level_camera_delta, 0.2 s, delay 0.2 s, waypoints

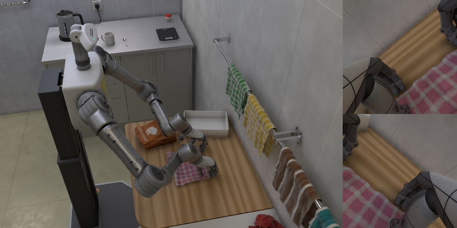R 146 1380 1182, -1 100 -1, 97 1 26, 29, tips 15 28 134, 24 73 136, 7 74 135, -11 74 132. L 111 1379 1361, -1 100 0, -100 -1 -9, 30, tips 15 -28 134, 25 -74 136, 6 -74 136, -11 -74 131. Base. Camera 1400, -2 63 77, 100 3 0

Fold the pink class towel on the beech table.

R500507500500500500499t500500500i500500500m500498500r500500500 L500507500500500500499t500500500i500501500r500500500 B499500500
